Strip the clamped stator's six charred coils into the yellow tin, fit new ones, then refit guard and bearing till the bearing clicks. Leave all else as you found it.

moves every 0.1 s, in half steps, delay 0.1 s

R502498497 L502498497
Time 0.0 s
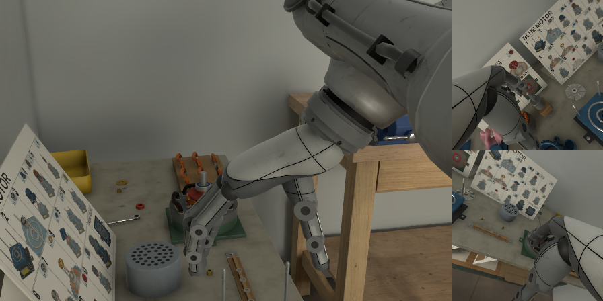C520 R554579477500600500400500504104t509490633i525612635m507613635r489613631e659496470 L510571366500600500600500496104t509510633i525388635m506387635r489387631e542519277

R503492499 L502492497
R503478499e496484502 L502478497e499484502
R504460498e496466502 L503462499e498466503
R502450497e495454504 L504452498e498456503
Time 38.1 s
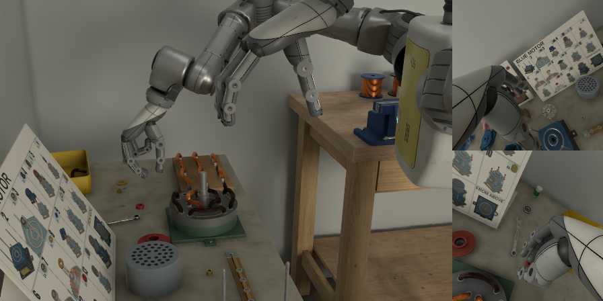C520 R462611517527596496404526492017t516534634i525567636m507567635r489543572e523528592 L516548417500600500597500524104t509510633i525388635m506387635r489387631e577513345

R551530455510482488500
R530544477505490492500e485518471
R512546493e489524483
R503538502
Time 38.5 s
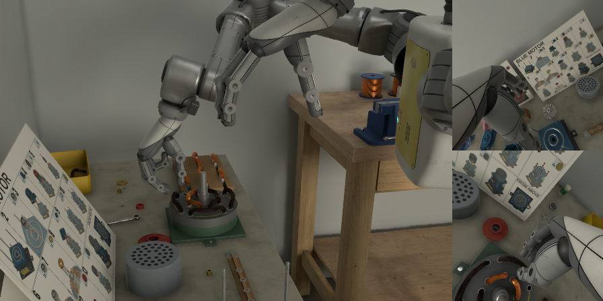C520 R473616508535593507408536483017t516534634i525567636m507567635r489543572e519529584 L516548417500600500597500524104t509510633i525388635m506387635r489387631e576513345

R503528502t500502500i500498500m500499500
R503516502t501505500i500495500m500495500
R502506501t501505500i500494500
Rt501505500i500494500m500495500
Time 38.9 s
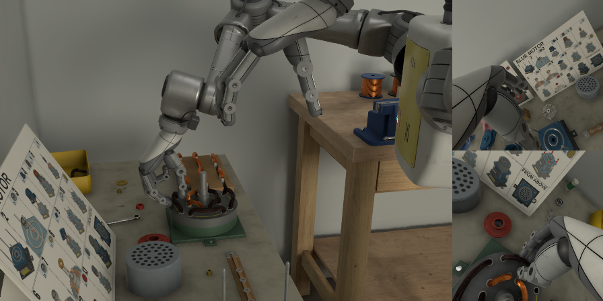C520 R473623508536593507408536483014t516536634i525565636m507566635r489543572e518533583 L516548417500600500597500524104t509510633i525388635m506387635r489387631e577513345

Rt501505500i500494500m500495500
Rt500501500i500494500m500495500
Rt500502499i500497499m500499499
Rt501508497i499497498m500499498r500501499
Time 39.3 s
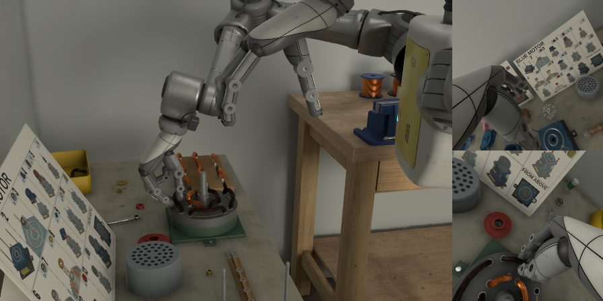C520 R473623508535593507408536483005t516538635i526560637m507560636r489543572e518533583 L516548417500600500597500524104t509510633i525388635m506387635r489387631e577513345

R502496501t502514496i499496498m499497498r500500497
R502486501t502515495i498493497m499495498r500500497
R502472501t501513496r500500497
R503464502t501512496m500494497r500500497
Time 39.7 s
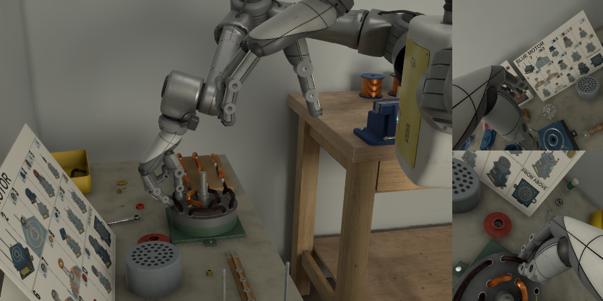C520 R473622508535593507408536483004t517541634i526560636m506561635r489543569e518533583 L515548417500600500597500524104t509510633i525388635m506387635r489387631e577513345

R503462502t501513496r500500497
R502466501t501513496r500500497
R503470499t501513496m500495498r500501497
Rt501513495r500501497
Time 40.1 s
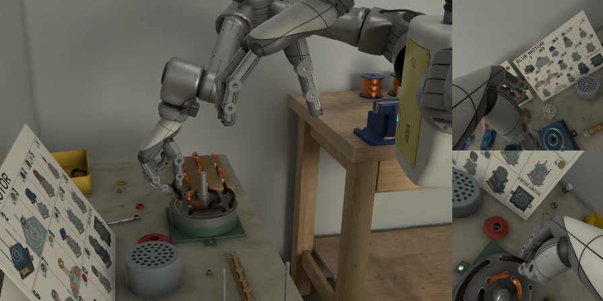C520 R473615508535593507408536483003t517540634i526560636m507560635r489543565e519528584 L516548417500600500597500524104t509510633i525388635m506387635r489387631e577513345

R503492502t501513495r500501497
Rt501513496
Rt501513496r500501498
Rt501513496
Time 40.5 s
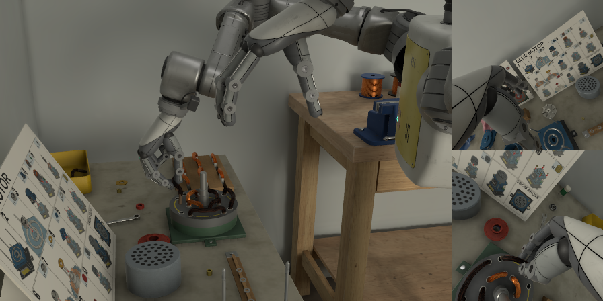C520 R473613507535593507408536483003t517540634i526560636m507560635r489545562e519527584 L516548417500600500597500524104t509510633i525388635m506387635r489387631e577513345

Rt501513496r500502499
R501500503t501513496
R499500502t501513496
Rt501513496
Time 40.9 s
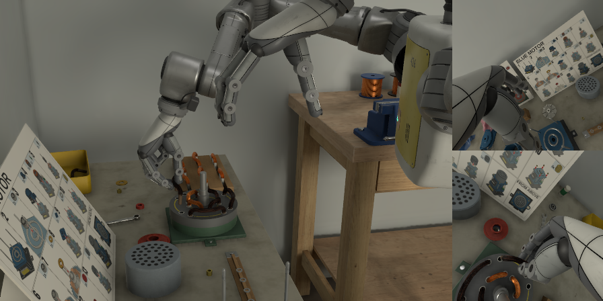C520 R473613508535593507408536483003t517540634i526560636m507560635r489547560e519527584 L516548417500600500597500524104t509510633i525388635m506387635r489387631e577513345

Rt501513496
Rt501513496
Rt501513496
R501490503502498501500t501513496
R496476507506494502500t501513496e500478486
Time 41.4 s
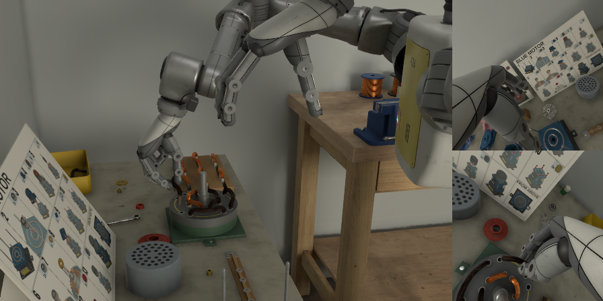C520 R472613508535593507408536483003t517540635i526560636m507560635r489547560e519527584 L516548417500600500597500524104t509510633i525388635m506387635r489387631e577513345

R476472518512488503500t501513496
R446482534518484505500t501513496
R425496549523480505500t501513495
R416502555526478508500t501513495
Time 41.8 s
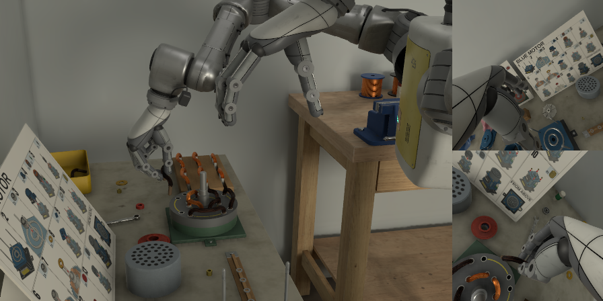C520 R464610513532593519409536478003t517540635i526560636m507560635r489547560e519524581 L516548417500600500597500524104t509510633i525388635m506387635r489387631e576513345

R417504558527478510500t501513496e487510465
R418504556527478510500t501513496e489514466
R418502556526478512500t501513496e487518465
R417504558524478514500t501513496
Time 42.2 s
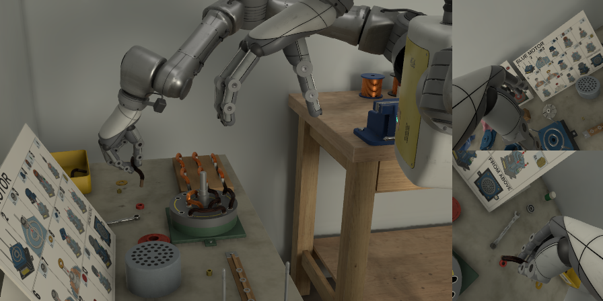C520 R446611526523588541412537470003t517540634i526560636m507560635r489547560e516526574 L516548417500600500597500524104t509510633i525388635m506387635r489387631e576513345

R418506559523478515500t501513496
R418508559525476516500t501513496
R417508560525476516500t501513496
R417506558522478517500t501513495e491538470
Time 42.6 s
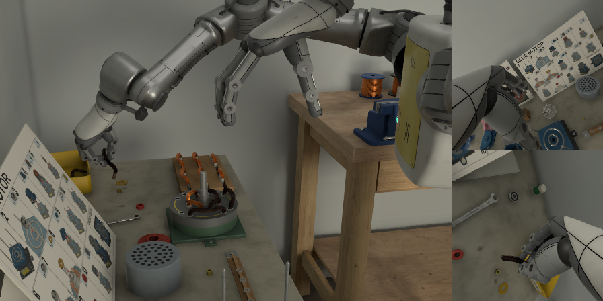C520 R428612539507581558414535462003t517540635i526560636m507560635r489547560e514531569 L516548417500600500597500524104t509510633i525388635m506387635r489387631e576513345

R418506559521478519500t501513495e492540473
R418506559523476520500t500513496e495548475
R424510558522476521500t500513496
R432520553520478520500t500513496
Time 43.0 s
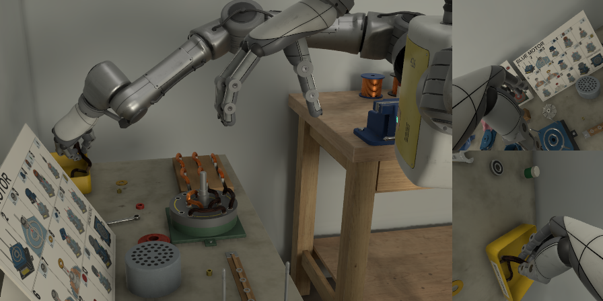C520 R410613551489570570417532455003t517540634i526560636m507560635r489547560e512539564 L516548417500600500597500524104t509510633i525388635m506387635r489387631e577513345

R450530539515482517500t500513496
R476542522509488511500t500513496
R495544508504492508500t500513496
R502540501t500513495
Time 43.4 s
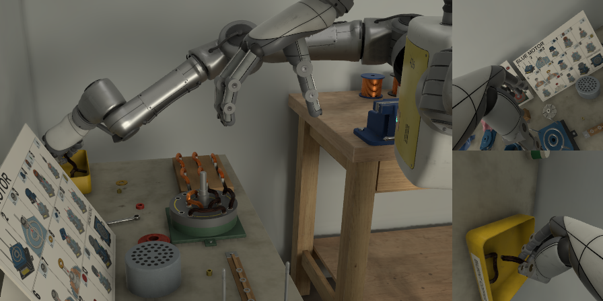C520 R400620558476562574419529449003t517540635i526560636m507560635r489547560e512551561 L515548417500600500597500524104t509510633i525388635m506387635r489387631e577513345

R503526502t500507498i499496499m500497499
R503514502t500499500i500499500m500499500
R503502502i500501500m500501500
hold
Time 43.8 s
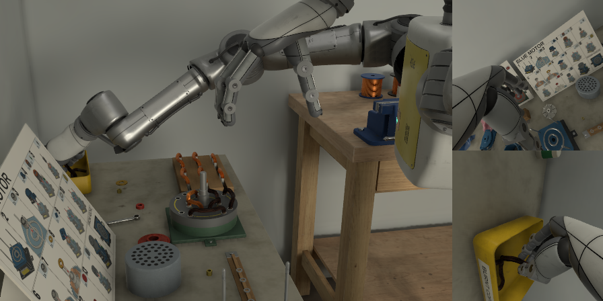C520 R400625558474562574419528448005t517539635i526560636m507561635r489547560e512556560 L516548417500600500597500524104t509510633i525388635m506387635r489387631e577513345

Rt500500499i500501500m500501500
Rt500499500i500501500m500502500
Rt499495500i500506500m500505500
Rt499494500i500508500m500507500r500498505
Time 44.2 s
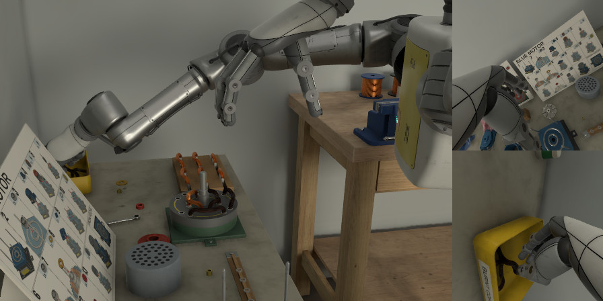C520 R400625558474562574419528448008t516538634i526562636m507563635r489547560e512556560 L516548417500600500597500524104t509510633i525388635m506387635r489387631e577513345

Rr500497507
Ri500503500r500497507
Rr500499506
R508496503
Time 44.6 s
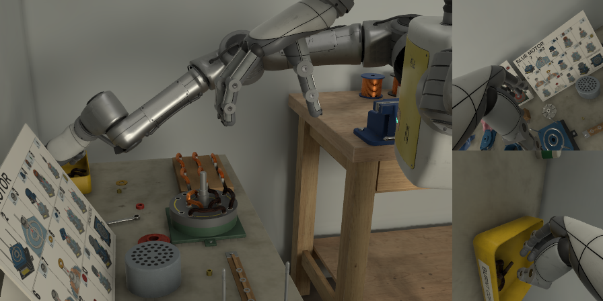C520 R400625558474562574419528448020t516533634i526569636m507569635r489543568e512556560 L516548417500600500597500524104t509510633i525388635m506387635r489387631e577513345

Rr500500503
hold
hold
R511482498498496496500i500498500
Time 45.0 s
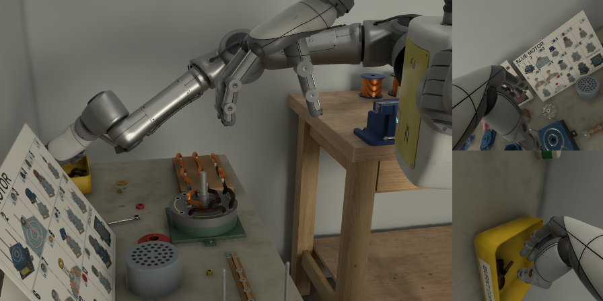C520 R400625558474562574419528448020t516532634i526569636m507569635r489543571e512556561 L516548417500600500597500524104t509510633i525388635m506387635r489387631e577513345

R523466491493490493500t500501500m499499500e499450528
R551464474491484489500 Le494498501
R580474455488480485500
R597484444486478481500
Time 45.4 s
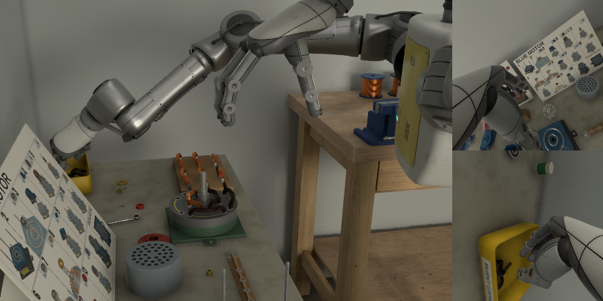C520 R407620554471566569426530440018t516533634i526567636m506568635r489543571e513546568 L516548417500600500597500524104t509510633i525388635m506387635r489387631e577512345

R596482441486478481500e518440550
R596486441487476480500e516444534
R596486441488476478500
R596486441489476476500
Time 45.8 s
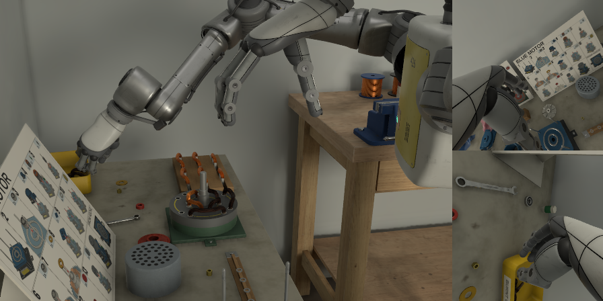C520 R426617540469576557442532426018t516533634i526567636m506568635r489543571e517533580 L516548417500600500597500524104t509510633i525388635m506387635r489387631e577513345

R595486443489476476500
R595488443490476475500
R596488441492478476500e507466497
R596488438492478476500e503466488
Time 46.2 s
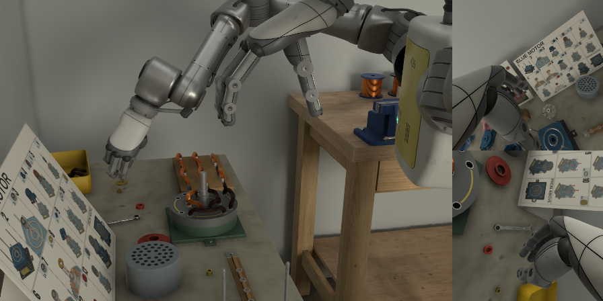C520 R445615527472584547461535415018t516533634i526567636m506568635r489543571e520525585 L516548417500600500597500524104t509510633i525388635m506387635r489387631e576513345

R596486438495476475500
R596486438495476475500
R594488440497476476500
R594488440498476474500
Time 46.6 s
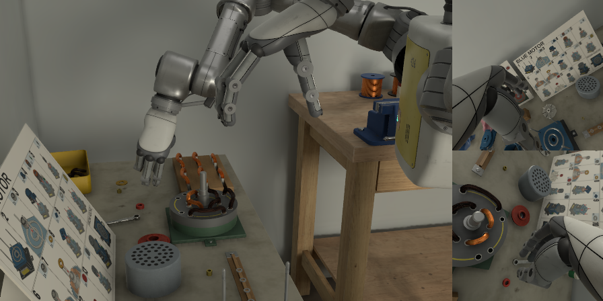C520 R464613514479589539482536408018t516533634i526567636m506568635r489543571e521518583 L516548417500600500597500524104t509510633i525388635m506387635r489387631e576513345

R596488438498476474500e493490471
R596488438499476476500e491492466
R590492440501476477500e488502461
R572512452501478477500e484520463
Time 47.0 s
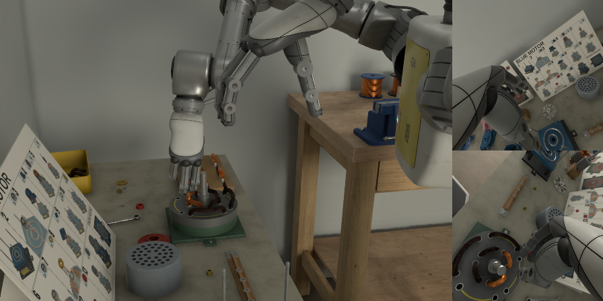C520 R484611501487593536504536407018t516533634i526567636m506568635r489543571e520516578 L516548417500600500597500524104t509510633i525388635m506387635r489387631e576513345

R551532466500482481500e482534469
R527544484500490488500
R512546496
R504538501
